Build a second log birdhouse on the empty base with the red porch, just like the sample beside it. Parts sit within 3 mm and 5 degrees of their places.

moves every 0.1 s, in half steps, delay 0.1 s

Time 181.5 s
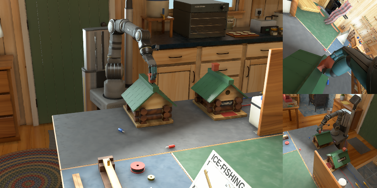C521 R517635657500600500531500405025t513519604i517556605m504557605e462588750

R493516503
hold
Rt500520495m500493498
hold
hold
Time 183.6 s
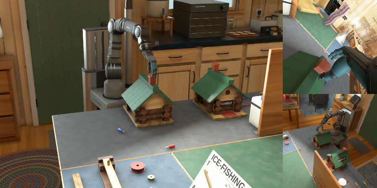C521 R516629658501600499531499405059t512504605i518575606m503575606e462588752

R448444574
R456464564
R470480542
hold
hold
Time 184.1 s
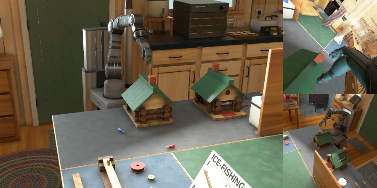C521 R508616671501600499531499405075t512495605i518582606m503583605e460591764

hold
hold
hold
R494492499500508500500t500504500i500496500m500494501
R496482493500516498500t500510500i500490500m500488501
R498472483500528498500t500510500i500490500m500488500
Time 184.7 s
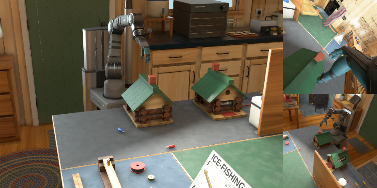C521 R507615672501600500530499405070t513498605i518580606m503580605e460591765

R503466472501538496500t500509499i500491499m500496499
R505468462501546496500t500502499i500497499m500496499
R506470456501550496500t500503500i500498500m500498500
R506476456501552496500t500502500i500498500
R504480458501552496500t500509500i500493500m500496500
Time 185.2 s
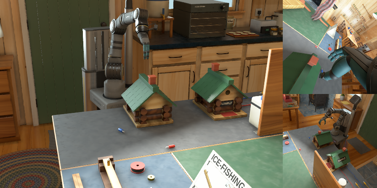C521 R509609666503600500505500400050t513507604i518570605m503570605e464589759

R502488464499552496500t500502500i500498500m500499500
R502492467499552496500i500501500
R502498476497552495500t500497500m500502500
R500500484497554495500m500501500
R497506493497554495500i500501500
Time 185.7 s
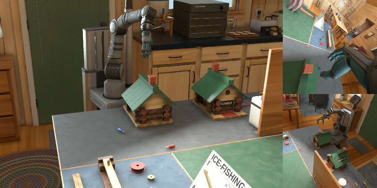C521 R511606659505600499474500403046t513510605i518568605m503569605e465587746

R498510501497554495500
R496516509497552495500
R495522519497552495500
R491528529497552497500
R491536537497552497500
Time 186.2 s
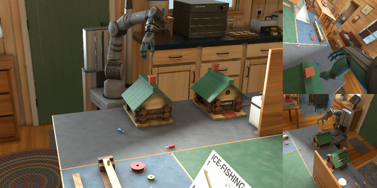C521 R512607659507600495440500420047t513509605i518569605m503569605e465587737

R490544543497552497500
R489552549497552497500
R488564553497552497500
R487574555497552497500
R488588551497550497500
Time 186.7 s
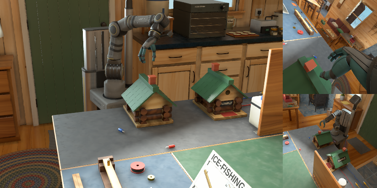C521 R512616666506599489417499445047t513509605i518569605m503569605e465588737

R488594542497546497500
R491588531498536500500
R491574520498526500500
R491548512
hold
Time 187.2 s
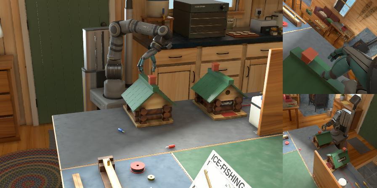C521 R512631672504599486406499467047t513509605i518569605m503569605e466588737

R491512504
hold
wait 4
R493500503
R494500501
hold
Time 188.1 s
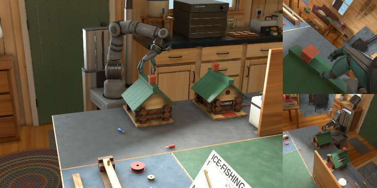C521 R512634673504599485405499470047t513509605i518569605m503569605e466588737

hold
R493500503
hold
hold
R493516503500500498500
R493534503499502498500
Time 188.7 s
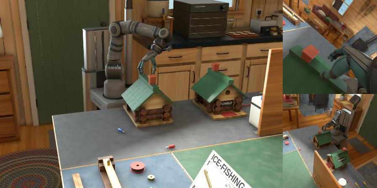C521 R512634673504599485405499470047t513509605i518569605m503569605e466588736

R494552501
R493560503
R493554503500500498500
R493544503
R493528503
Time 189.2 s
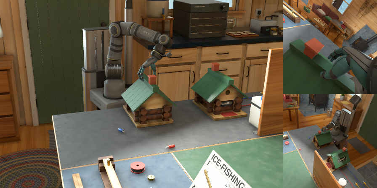C521 R512643672505599485404500471047t513509605i518569605m503569605e466588735

hold
hold
hold
hold
R491504502t500503500i500497500m500497500
Rt500505500i500495500m500495500
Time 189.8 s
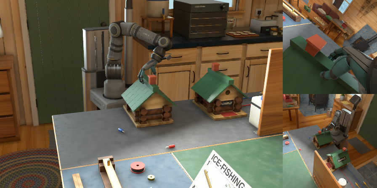C521 R512645672505599485404500471047t513509605i518569605m503569605e466588735

R491504502t500505500i500495500
Rt500505500i500495500m500495500
Rt500504500i500495500m500495500
Rt500504500i500495500m500495500
Rt500504500i500495500m500495500
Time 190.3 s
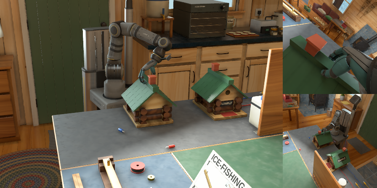C521 R512646672505599485404500471033t513516605i517561605m503562605e466588735

Rt500504500i500495500m500495500
Rt500501500i500499500m500499500
Rt501509498i500495499m500498499
Rt501518495i500490497m500495498
Rt502523493i500485496m500492497
hold
R493498503t502522493i499484495m501491497
R493496503
R494496501
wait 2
R492500500
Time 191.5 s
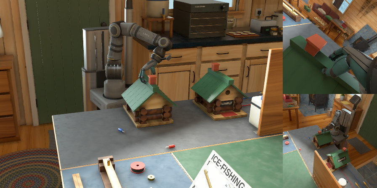C521 R512646672505599485404500471027t513519604i517558605m504559605e466588735

hold
R494502501
R493502503
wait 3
R493500503500498500500t501512497i500492498m500496499
Rt500499500i500499500m500499500
Ri500501500m500501500
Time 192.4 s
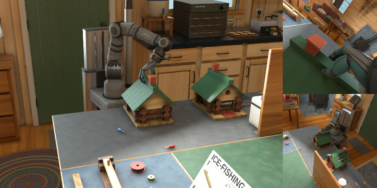C521 R512646672505599485404500470027t513519604i517558605m504559605e466588734

Rt500499500i500502500m500502500
R493500503500500500500t500499500i500502500m500502500
Rt500498500i500503500m500503500
Rt500495500i500505500m500505500
Rt500496500i500504500m500504500
hold
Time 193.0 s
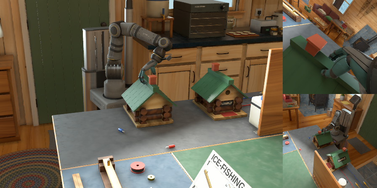C521 R512646672505599485405500470037t513515604i518564605m504564605e466588734

R493496503t500498500i500502500m500502500
R491476502t500493500i500507500m500507500
R490452506t500488500i500512500m500512500
R479424520t500484500i500516500m500515500
R467408537t500488500
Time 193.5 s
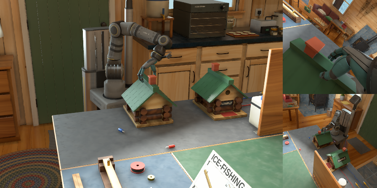C521 R512642672505599485405500470056t513505605i518574606m504574606e466588735

R451408560
R441422575e501504591
R444444571m500501500e503508583
R453464561
R468480540
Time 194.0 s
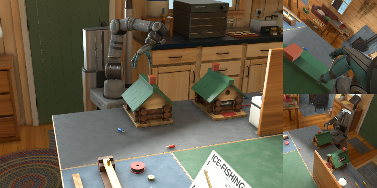C521 R504626683506599485405501470074t513496604i518583606m504582605e465588753

hold
hold
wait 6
R491504502
hold
hold
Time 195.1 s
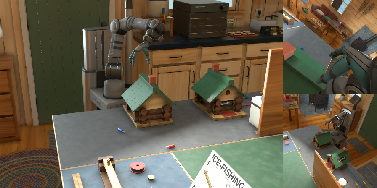C521 R502624686505599485405500470074t513496604i518583606m504582605e465590760

hold
hold
hold
hold
hold
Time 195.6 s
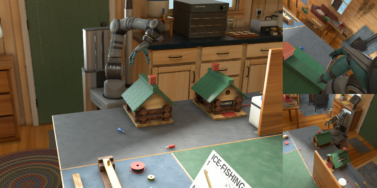C521 R502625686505599485405500470074t513496604i518583606m504582605e465590760

hold
hold
hold
hold
hold
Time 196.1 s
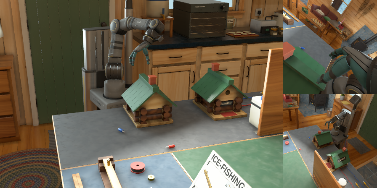C521 R502625686505599485405500470074t513496604i518583606m504582605e465590760

done
